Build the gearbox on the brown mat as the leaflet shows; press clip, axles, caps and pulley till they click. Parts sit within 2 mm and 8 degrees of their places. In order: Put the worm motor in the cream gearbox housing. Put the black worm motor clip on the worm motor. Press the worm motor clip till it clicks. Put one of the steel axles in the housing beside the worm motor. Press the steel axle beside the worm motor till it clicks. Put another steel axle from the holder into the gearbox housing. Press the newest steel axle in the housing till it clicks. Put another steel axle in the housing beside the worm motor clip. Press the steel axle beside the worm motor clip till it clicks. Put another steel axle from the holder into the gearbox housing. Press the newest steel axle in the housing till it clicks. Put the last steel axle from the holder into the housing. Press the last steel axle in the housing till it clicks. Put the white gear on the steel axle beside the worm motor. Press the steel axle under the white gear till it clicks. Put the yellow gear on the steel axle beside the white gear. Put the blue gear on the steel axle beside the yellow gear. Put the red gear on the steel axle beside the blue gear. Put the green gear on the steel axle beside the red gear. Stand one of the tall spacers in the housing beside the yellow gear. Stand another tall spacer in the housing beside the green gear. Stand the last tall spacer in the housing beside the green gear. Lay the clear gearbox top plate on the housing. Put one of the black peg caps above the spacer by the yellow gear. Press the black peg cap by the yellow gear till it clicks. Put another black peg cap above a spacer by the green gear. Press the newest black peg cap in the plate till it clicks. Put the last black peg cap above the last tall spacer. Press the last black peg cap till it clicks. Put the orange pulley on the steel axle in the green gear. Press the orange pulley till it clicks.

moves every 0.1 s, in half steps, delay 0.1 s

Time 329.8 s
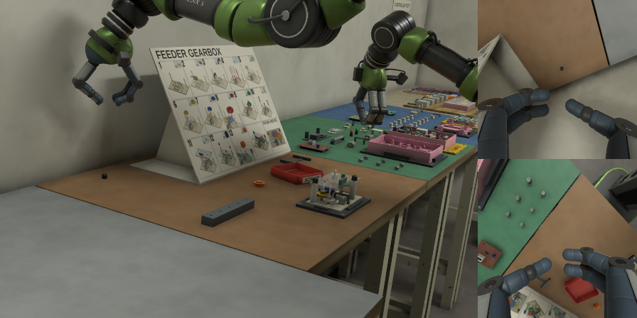C514 R581567626500600501525501403015t500484630i512515631m488515630e654538563 L440559567498598517411506455020t500519630i512483631m488482631e528506516

Re475558517 L500554498e498550501
Re473558518 L500554498e498550501
Re473558518 L502554499e498550501
Re470556519 L502552499e498550501
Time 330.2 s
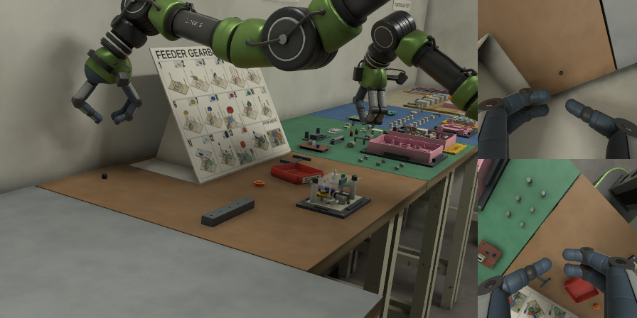C514 R581567626500600501525501403015t500484630i512515631m488515630e651548565 L440568567498598517411506455020t500519630i512483631m488482631e528516516

Re470556521 L502550499e498550501
Re468556521 L502546499e498550501
Re468550521 L502542499e498546501
Re470544519 L502538499e498538501
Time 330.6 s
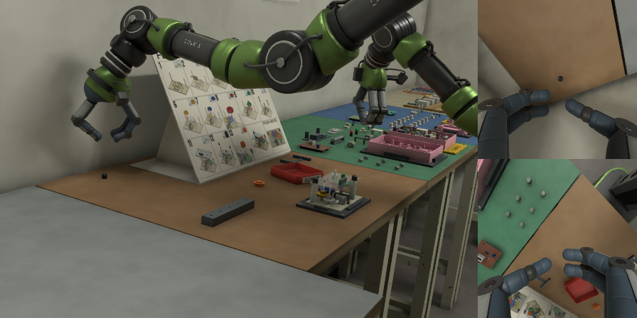C514 R581567626500600501525501403015t500484630i512515631m488515630e647557568 L440577567498598517411506455020t500519630i512483631m488482631e528525516

R502500499e475536517 L502532499e498532501
Re478530515 L502528499e498526501
L502522499e498520501
R500500498 L502516499e498512501
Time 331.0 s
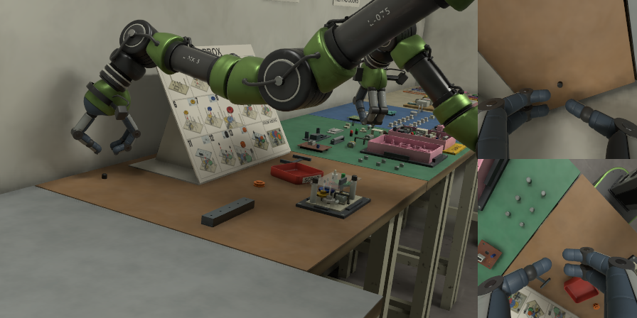C514 R581567626500600501525501403015t500484630i512515631m488515630e643564570 L440583567498598517411506455020t500519630i512483631m488482631e528531516

Le498506501
hold
hold
hold
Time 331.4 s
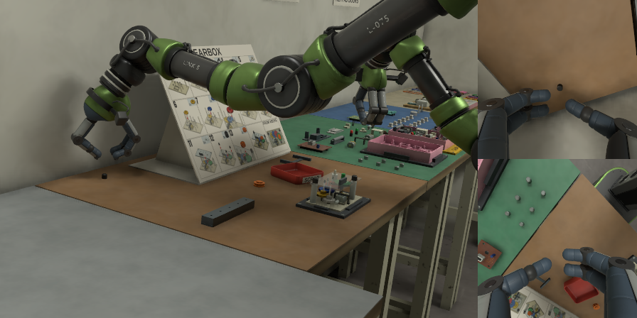C514 R581567626500600501525501403015t500484630i512515631m488515630e642566571 L440586567498598517411506455020t500519630i512483631m488482631e528533516

L500500500
L499512504
L496524507
L495534511
L495536511
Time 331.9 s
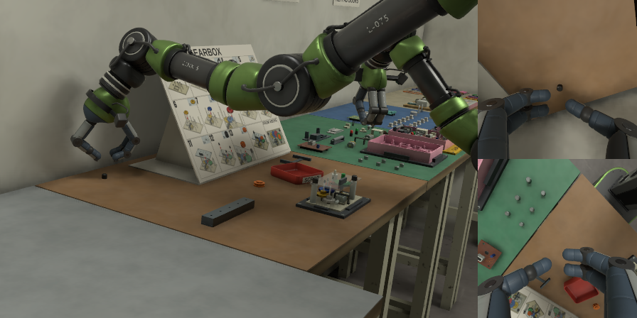C514 R581567626500600501525501403015t500484630i512515631m488515630e642566571 L440587567498598517411506455020t500519630i512483631m488482631e528533516

L498536508
L501536502
L502530500
L502524499
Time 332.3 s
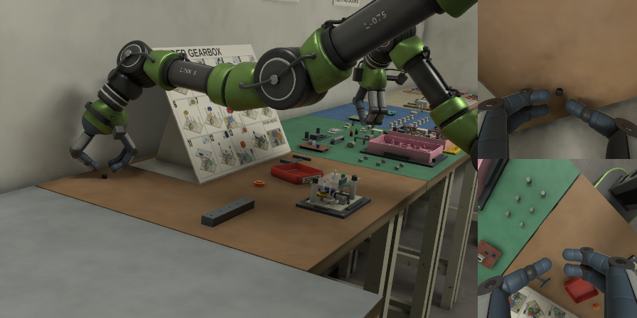C514 R581567626500600501525501403015t500484630i512515631m488515630e642566571 L439594569498598517411506455020t500519630i512483631m488482631e527530517

L500514498
hold
hold
hold
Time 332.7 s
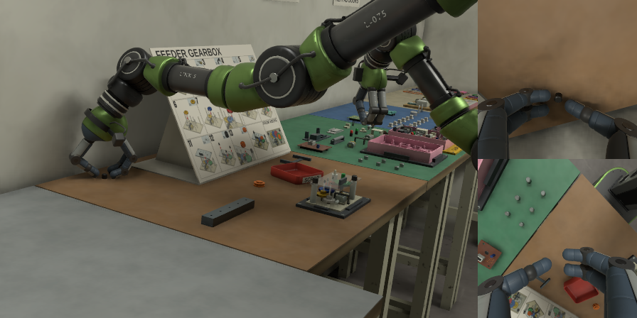C514 R581567626500600501525501403015t500484630i512515631m488515630e642566571 L439596569498598517411506455019t500519629i512482631m488482631e526530518

Lt500497502i500505500m500505500
Lt500496501
Li500505500m500505500
Lt500496501i500506500m500505500
Lt500496501i500505500m500505500
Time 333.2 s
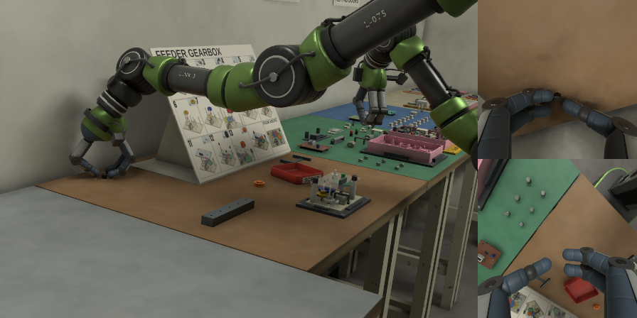C514 R581567626500600501525501403015t500484630i512515631m488515630e642566571 L438596569498598517411506455012t500515629i512487631m488486631e526530518

Lt500496501i500505500m500505500
Lt500500501i500501500m500506500
Lt500501500m500506499
Lt500499499i500502499m500500499
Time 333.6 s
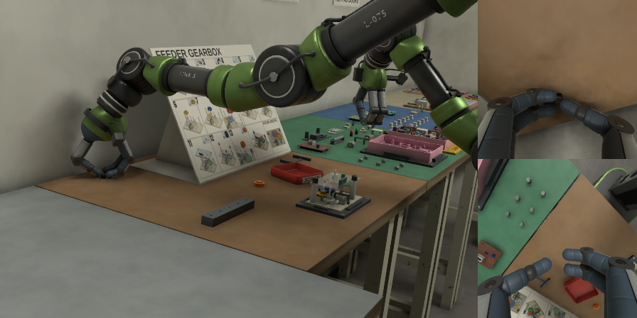C514 R581567626500600501525501403015t500484630i512515631m488515630e642566571 L439596569498598517411506455004t500512629i512490631m488492631e526530518

hold
L504504499
L504500499
L504494499
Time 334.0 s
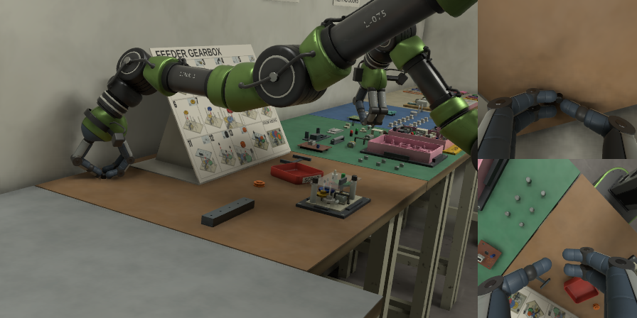C514 R581567626500600501525501403015t500484630i512515631m488515630e642566571 L439596569498598517411506455004t500512629i512491631m488492630e526530518

L504482499
L502470499
L502462499
L503466497
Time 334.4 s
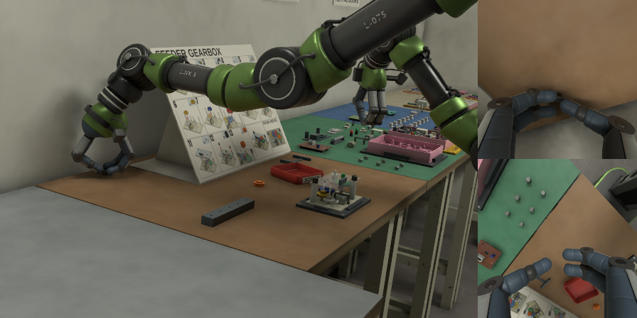C514 R581567626500600501525501403015t500484630i512515631m488515630e642566571 L439594569498598517411506455004t500512629i512490631m488492630e526530518

L502478499
L502488499
hold
hold
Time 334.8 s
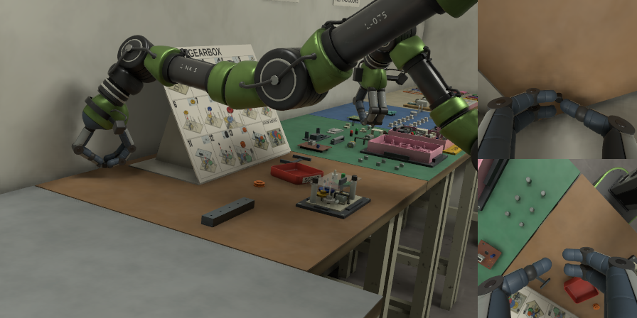C514 R581567626500600501525501403015t500484630i512515631m488515630e642566571 L439590569498598517411506455004t500512629i512490631m488492630e527531517

hold
L512482495
L528466488500504500500
L559454478500508500500
L590454471500514500500
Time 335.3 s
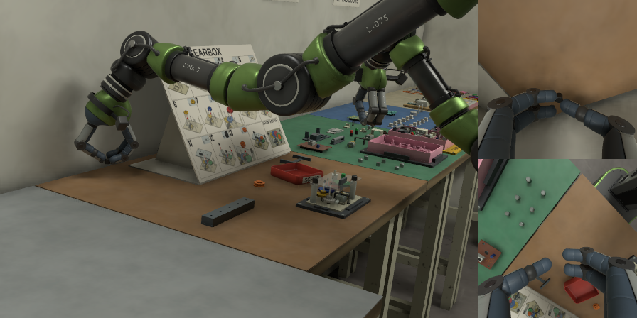C514 R581567626500600501525501403015t500484630i512515631m488515630e642566571 L441587568498598517410506456004t500512629i512490631m488492630e528533517

L617460467500518500500
L633466469500520500500
L641474473499522498500
L644478478499522498500
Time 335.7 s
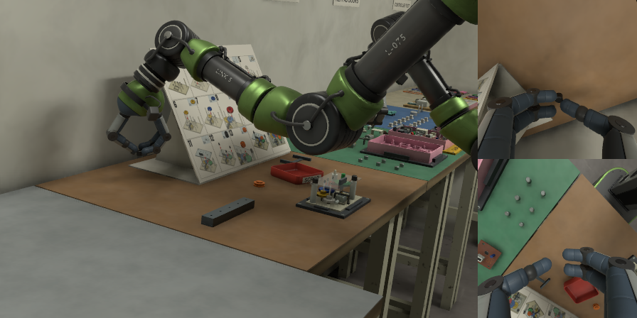C514 R581567626500600501525501403015t500484630i512515631m488515630e642566571 L460580563499598518406505465004t500512629i512490631m488492630e541547510

L645484482499522498500
L646486487499522498500
L646490493499522498500
L647492497499522498500
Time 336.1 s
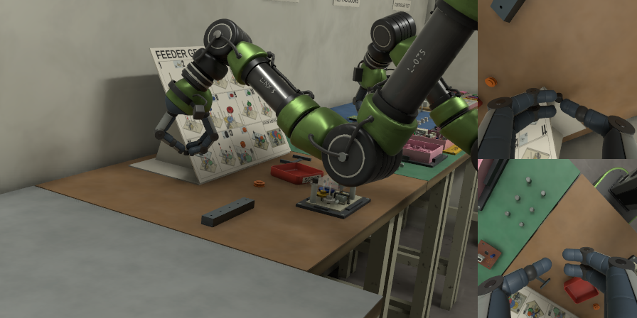C514 R581567626500600501525501403015t500484630i512515631m488515630e642566571 L484578561502599517403506477004t500512629i512490631m488492630e556557503

L647494504500522498500
L646496508500522498500
L645496513500522498500
L644498517499522498500
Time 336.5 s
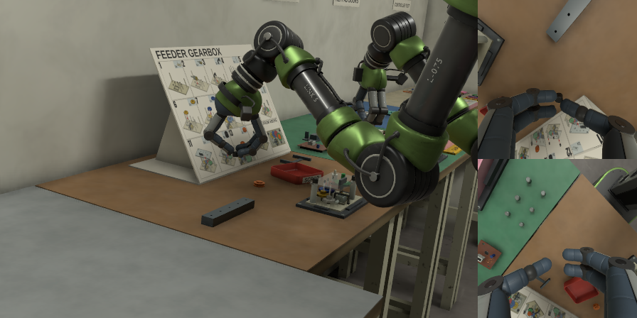C514 R581567626500600501525501403015t500484630i512515631m488515630e641566571 L509577562504599516401506490004t500512629i512490631m488492630e570562496

L645502524499522498500
L644504528499522498500
L642506533500522498500
L638510534500520498500
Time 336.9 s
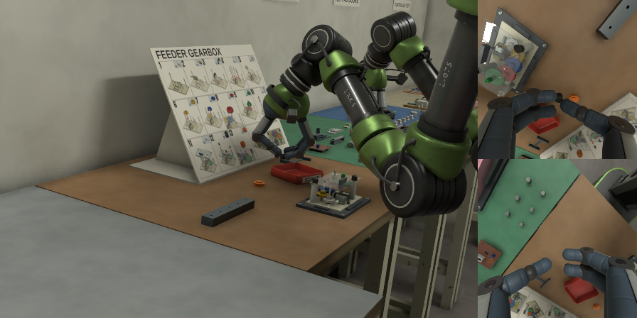C514 R581567626500600501525501403015t500484630i512515631m488515630e641566571 L533577566506599515400506502004t500512629i512490631m488492630e579564491

L625512535500518498500
L608516531500516498500
L581516524500514498500
L556518514
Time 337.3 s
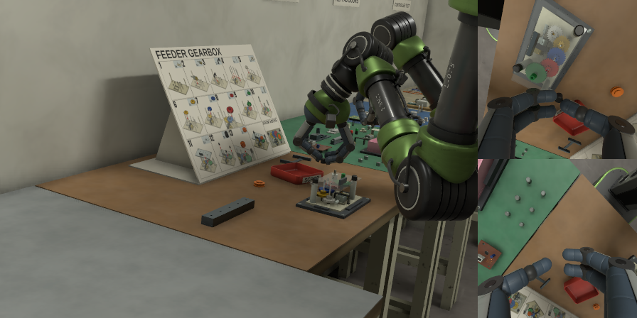C514 R581567626500600501525501403015t500484630i512515631m488515630e641566571 L553579572508599514401506513004t500512629i512490631m488492630e583565488

L532512506500506500500
L516506502
hold
hold
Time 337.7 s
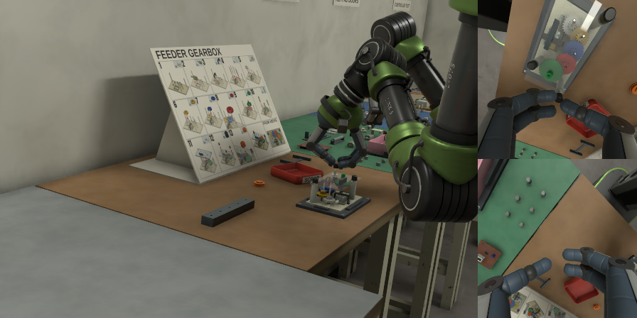C514 R581567626500600501525501403015t500484630i512515631m488515630e641566571 L559581573509599514402506516004t500512629i512490631m488492630e585565488

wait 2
L499500496500500498500
L500502494
L499504496
L500506498
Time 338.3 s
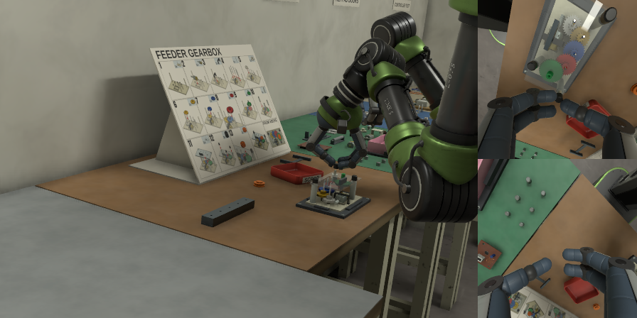C514 R581567626500600501525501403015t500484630i512515631m488515630e641566571 L559581573510599514402507516004t500512629i512490631m488492630e585565487

L501506502
L501506502
L501508502
L500508498
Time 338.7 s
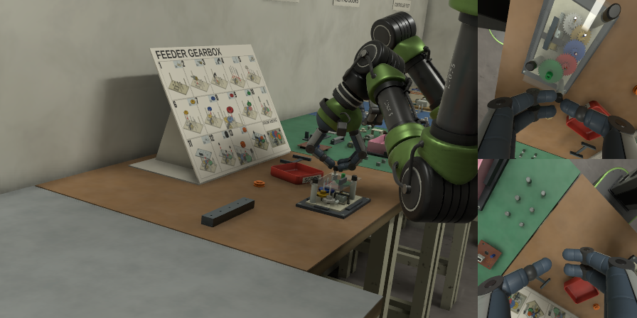C514 R581567626500600501525501403015t500484630i512515631m488515630e641566571 L559583573510599514402507516004t500512629i512490631m488492630e585565487

L501508496
Lt500499500i500502499
hold
hold
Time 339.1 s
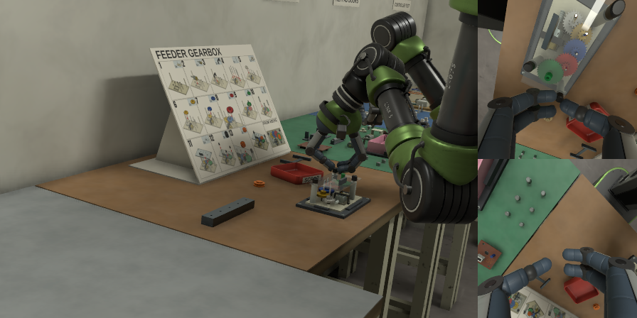C514 R581567626500600501525501403015t500484630i512515631m488515630e641566571 L559584573510599514402507516004t500512629i512491631m488492630e585565486

hold
Li500501499
Lt500501500i500501500
Lt500502500i500499500m500498500
Lt500503500i500497500m500497500
Lt500504500i500496500m500495500
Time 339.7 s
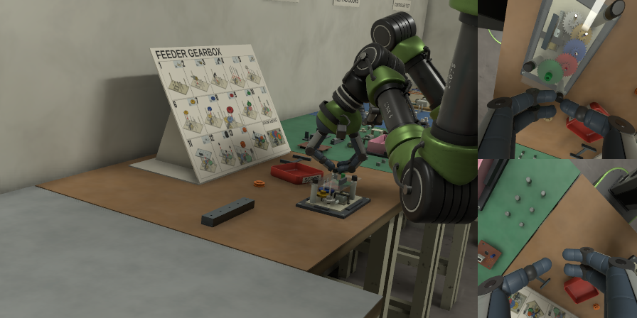C514 R581567626500600501525501403015t500484630i512515631m488515630e641566571 L559584573509599514402507516005t500513629i512490631m488492630e585565486

Lt500504500i500496500
Lt500502500i500496500m500496500
hold
L500496500m500498501
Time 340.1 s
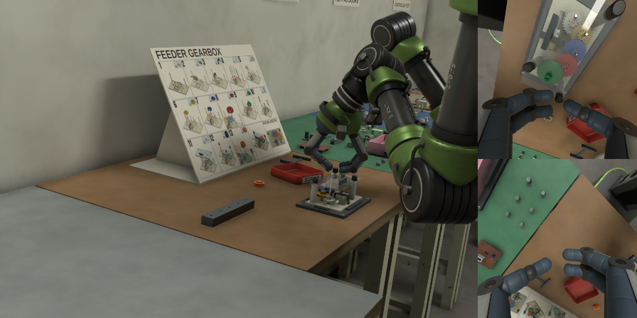C514 R581567626500600501525501403015t500484630i512515631m488515630e641566571 L559584573510599514402507516013t500517629i512486631m488487630e585565486

L502492500499500504500
L502488500498498510500t500500501
L504486499493498519500m500499500
L505486497492498523500
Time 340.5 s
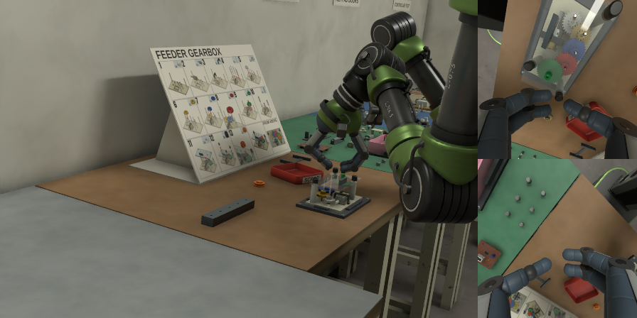C514 R581567626500600501525501403015t500484630i512515631m488515630e641566571 L559583573508599513401505516015t500517629i512484631m488485631e585565487

L508488494491498527500
L513490491491498527500
L517494488491498529500
L517500488491498527500
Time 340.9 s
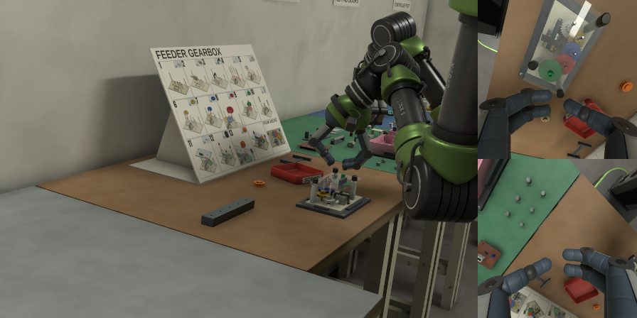C514 R581567626500600501525501403015t500484630i512515631m488515630e641566571 L559581573493599508401492515015t500517630i512484631m488485631e586565488

L513504489492500523500
L508506494494500515500
L503506497
L500510498499500504500
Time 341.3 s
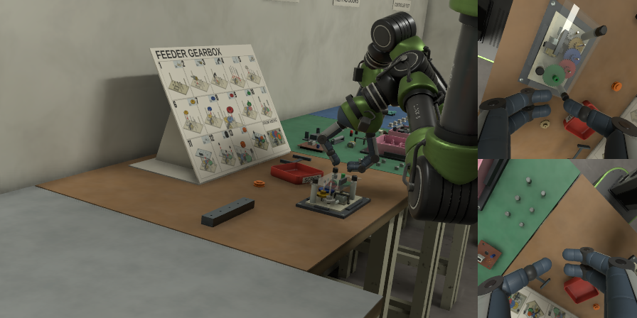C514 R581567626500600501525501403015t500484630i512515631m488515630e641566571 L561581571480598504403479515015t500517630i512484631m488484631e587565487

L501518496
L500528494
L500536492
L500540492
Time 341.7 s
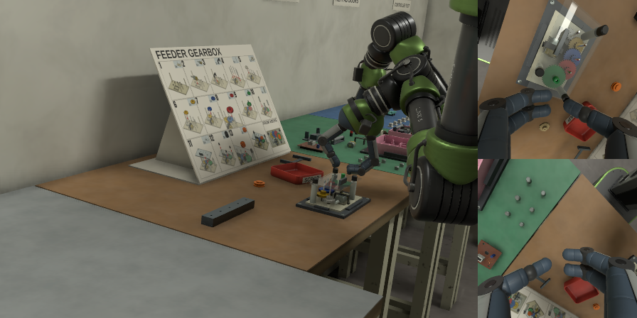C514 R581567626500600501525501403015t500484630i512515631m488515630e641566571 L561583571477597504404477515015t500517628i512484631m488484631e587565487

hold
L502536490
Lt500500506
hold
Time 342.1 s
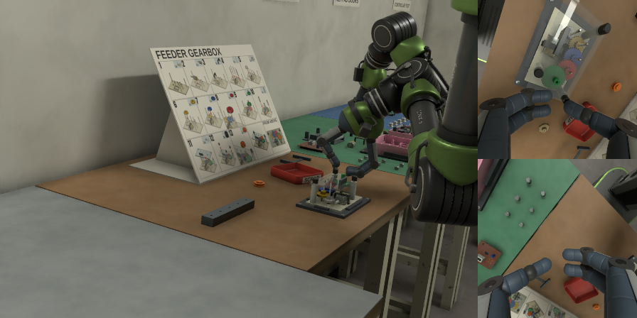C514 R582567626500600501525501403015t500484630i512515631m488515630e642566571 L561584571476597505404476515015t500517625i512485630m488484631e587565486

Lt500500507
L502534492t500504508i500496501m500497500
L502526492i500495501
L502518492t500505509i500495501m500497500
L501510494t500506509i500496501
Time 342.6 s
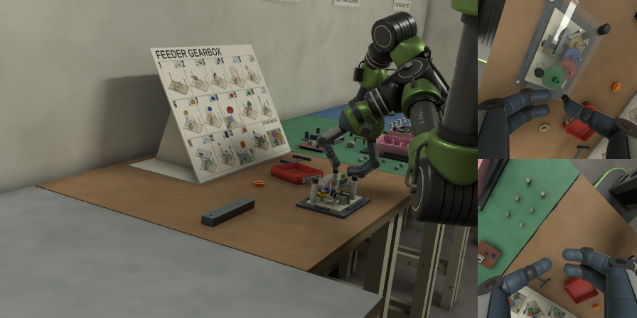C514 R582567626500600501525501403015t500484630i512515631m488515630e641566571 L561583571476597505404476515018t500517627i512482631m488482631e587565486

L501502496t500506508i500498500
L499494496i500500499
L499486498t500506505i500501499
L499474498t500506504
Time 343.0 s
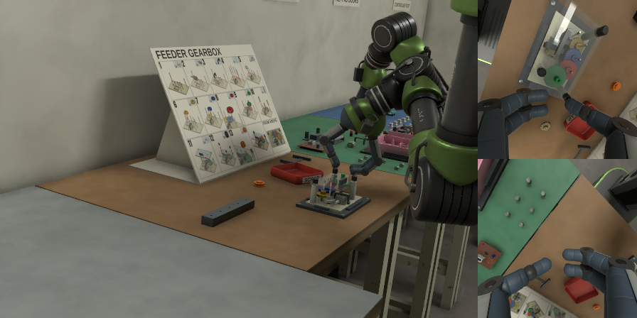C514 R582567626500600501525501403015t500484630i512515631m488515630e641566571 L562582571477597503404477515022t500520633i512480631m488481631e587565487

L498458500t500502499i500501500
L490452500t500498495
L477454502500500498500t500496494
L447470505499502496500t500497496
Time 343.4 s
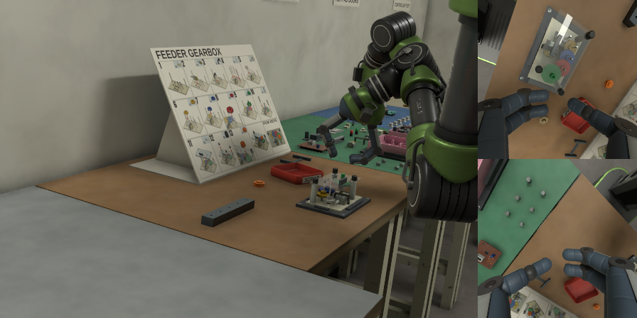C514 R581567626500600501525501403015t500484630i512515631m488515630e641566571 L560576571478598503404478515024t500522632i512481630m488481631e587565489

L416486508500502494500
L392504510500504494500
L382516512500504492500
L380530511498506491500
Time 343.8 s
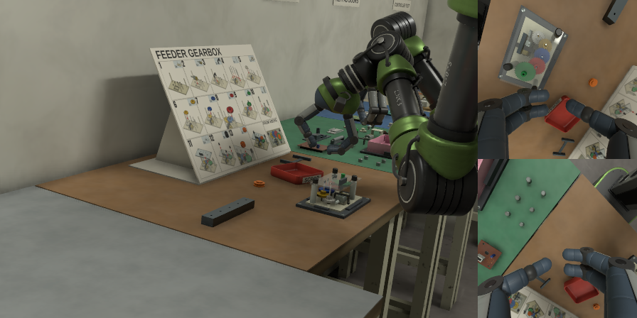C514 R581567626500600501525501403015t500484630i512515631m488515630e641566571 L546574573482598503403482517022t500520629i512481630m488481631e585564493

L380538511498506491500
L392542510500506494500
L407542508501504496500
L431536505501504496500
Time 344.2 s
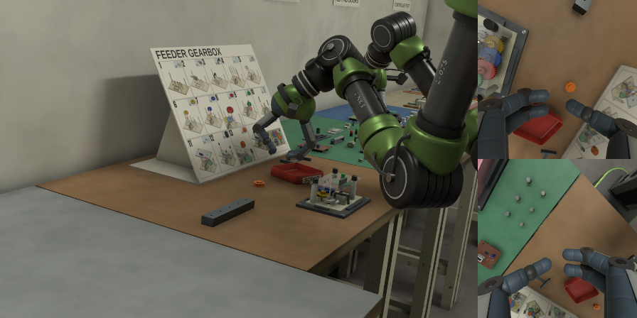C514 R581567626500600501525501403015t500484630i512515631m488515630e641566571 L527580575487599502403487520022t500520629i512481630m488481631e579563497

L451528504
L473518501
L490510500500500500500
hold
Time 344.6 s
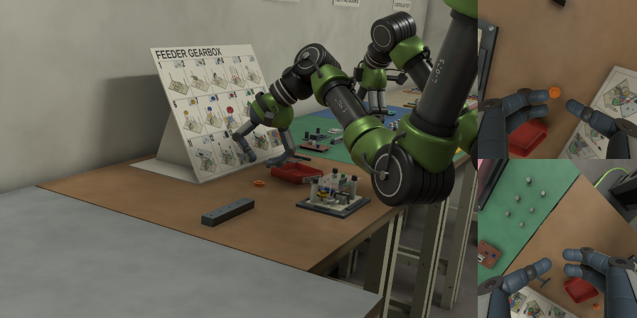C514 R581567626500600501525501403015t500484630i512515631m488515630e641566571 L519585576489599502403489521022t500520629i512481630m488481631e576563498

hold
hold
L503510503
L504522509
L505534512
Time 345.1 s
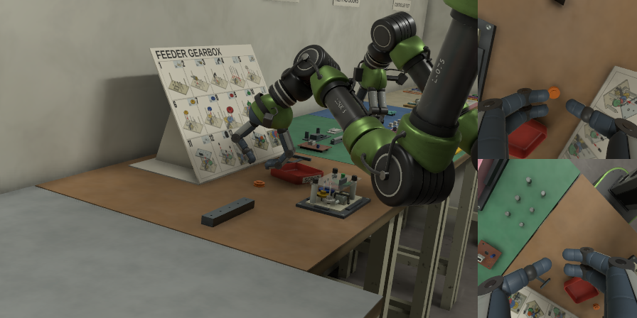C514 R581567626500600501525501403015t500484630i512515631m488515630e641566571 L519586576489599502403489521022t500520629i512481630m488481631e576563498

L503538511
L502538507
L501536502
L502530499
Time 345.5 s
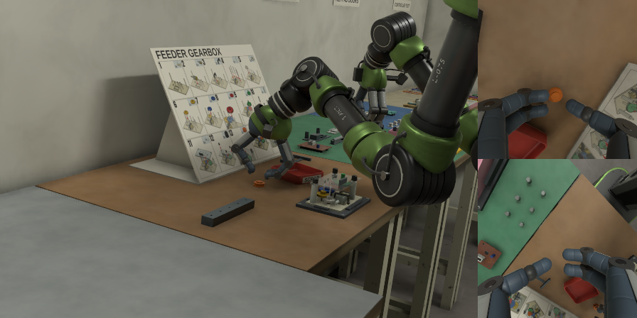C514 R581567626500600501525501403015t500484630i512515631m488515630e641566571 L519592578489599502403489521022t500520629i512481630m488481631e577563498

L502522499
hold
L500506498
hold
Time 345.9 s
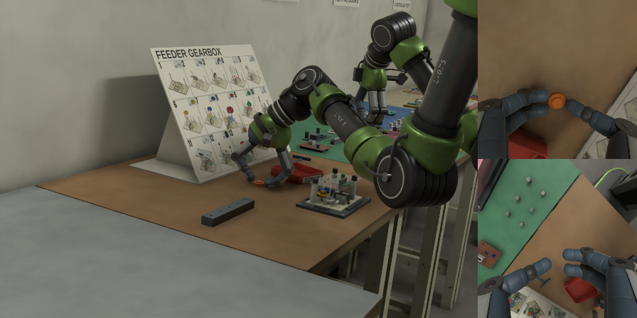C514 R581567626500600501525501403015t500484630i512515631m488515630e641566571 L519596578489599502403489521022t500520629i512481630m488481631e577563497

L500500498
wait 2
Lt500495500i500505500m500505500
hold
Lt500495500i500505500m500505500
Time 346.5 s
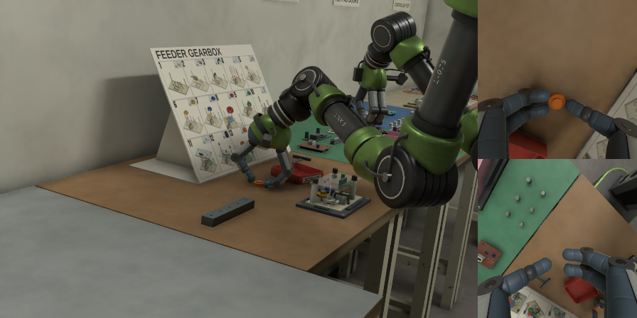C514 R581567626500600501525501403015t500484630i512515631m488515630e641566571 L519596578489599502403489521018t500518629i512483630m488483631e577563497

Lt500495500i500505500m500505500
Lt500499500i500505500m500505500
Li500501500m500501500
Lt500498498i500500499m500501498
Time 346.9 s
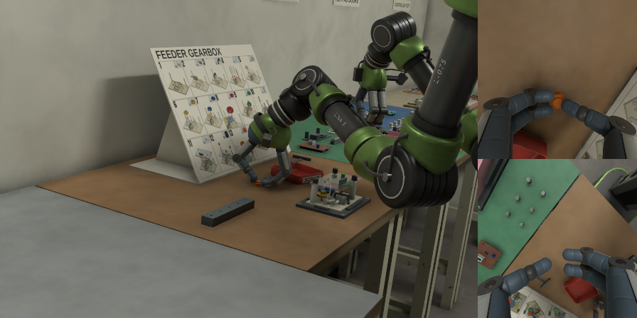C514 R581567626500600501525501403015t500484630i512515631m488515630e641566571 L519596578489599502403489521009t500514629i512488631m488488631e577563497

Lt500497498i500500499m500501498
L500498498t500496498i500502499m500502498
L500492498
L500484498
L500472498
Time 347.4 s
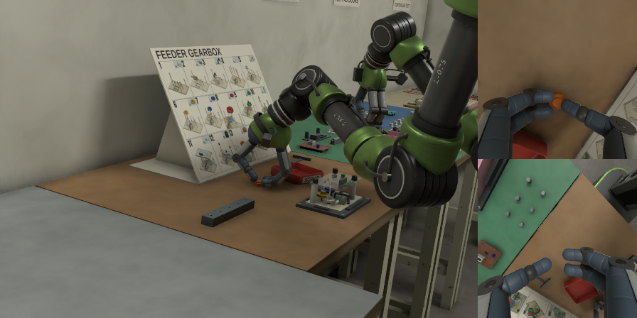C514 R581567626500600501525501403015t500484630i512515631m488515630e641566571 L519595578489599502403489521009t500513629i512487630m488488630e577563497

L500466498m500503499
L502466499
L502472499
hold
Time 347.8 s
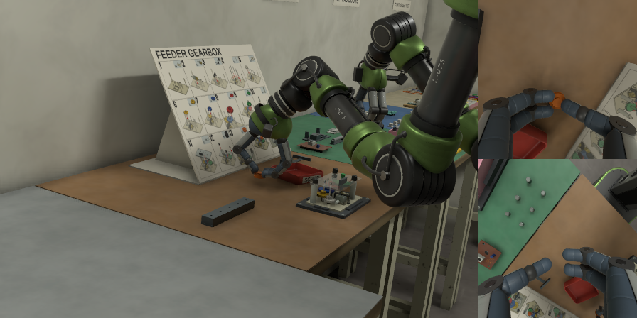C514 R581567626500600501525501403015t500484630i512515631m488515630e641566571 L519590578489599502403489521009t500513629i512487630m488488630e577563498

hold
hold
hold
L510484494500502500500
L523468491500506500500
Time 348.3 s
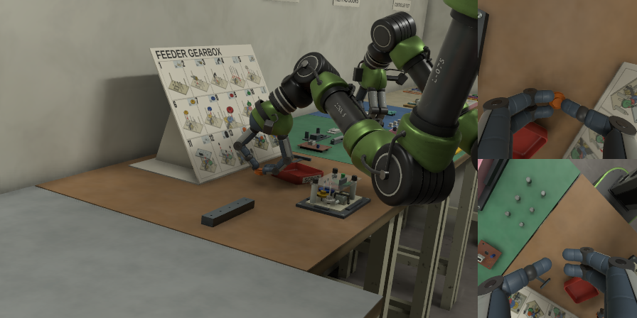C514 R581567626500600501525501403015t500484630i512515631m488515630e641566571 L519589578489599502403489521009t500513629i512487630m488488630e576562498

L552456482500514500500
L579456472500522500500
L602462462500530500500
L613470458498534500500
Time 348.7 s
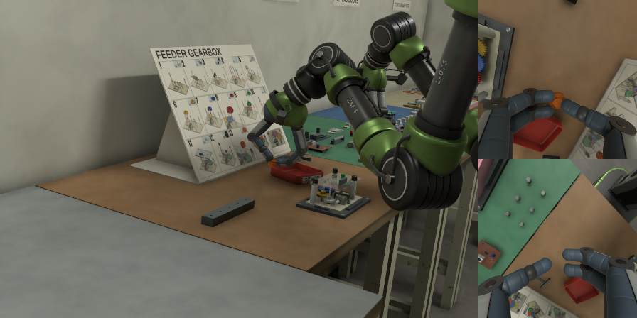C514 R581567626500600501525501403015t500484630i512515631m488515630e641566571 L528582575489599503405489530009t500513629i512487630m488488630e579563495

L618478455498534500500
L618486457498534500500
L611492460498532500500
L597500465500528500500
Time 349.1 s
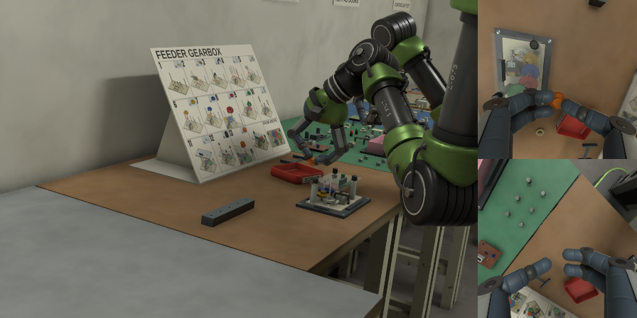C514 R581567626500600501525501403015t500484630i512515631m488515630e641566571 L548579568489599505413488548009t500513629i512487630m488488630e585565484

L575506473500522500500
L550510480500516498500
L528508488
hold
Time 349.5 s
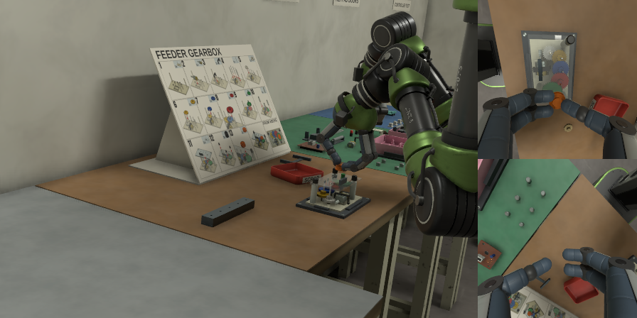C514 R581567626500600501525501403015t500484630i512515631m488515630e641566571 L560580564490599506420488558009t500513629i512487630m488488630e587566475

hold
hold
L501500496511500497500
L500502494523500491500
L500502492532500487500
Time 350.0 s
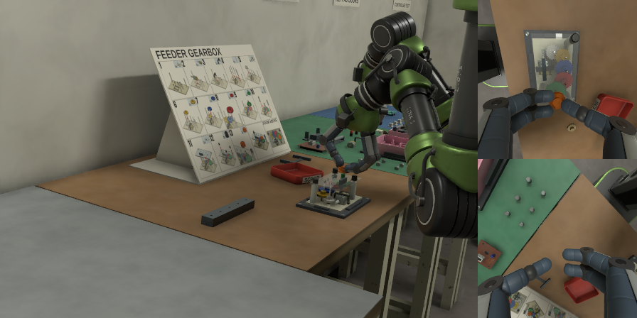C514 R581567626500600501525501403015t500484630i512515631m488515630e641566571 L561580564491599507420488559009t500513629i512487630m488488630e587566473

L500502492536500486500
L500504494536500486500
L500506494536500486500
L499508496527500490500
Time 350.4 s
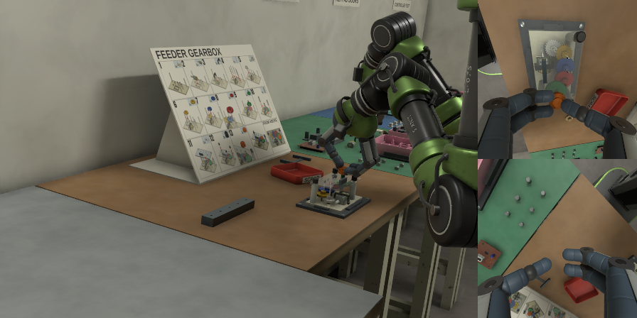C514 R581567626500600501525501403015t500484630i512515631m488515630e641566571 L561581563498597526419483556009t500513629i512487630m488488630e589565461

L501506496
L502504500
L503502503500500500500
L505502505491500502500
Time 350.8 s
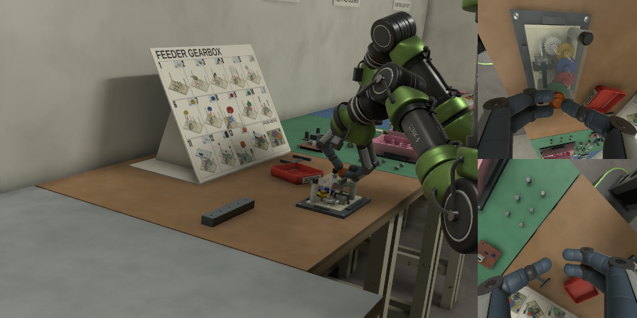C514 R581567626500600501525501403015t500484630i512515631m488515630e641566571 L561582563502593537418480554009t500513629i512487630m488488630e591563454

L505502505482500508500
L503504505470500511500
L501502502461500515500
L501500502459500517500
